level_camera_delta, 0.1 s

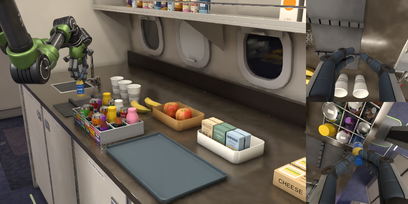R -331 370 1440, -2 100 -4, -47 -4 -88, 8, tips 0 -12 146, 12 12 146, -12 13 147. L -389 453 1713, 0 100 0, -52 0 85, 12, tips 0 15 145, 12 -14 147, -12 -14 146. Base. Camera 579, 0 32 95, 100 1 0

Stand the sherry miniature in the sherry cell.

R500527499502500501492t500507498i500496498m500492497 L500500500500500500501t500500500i500500500m500500500 B500500500
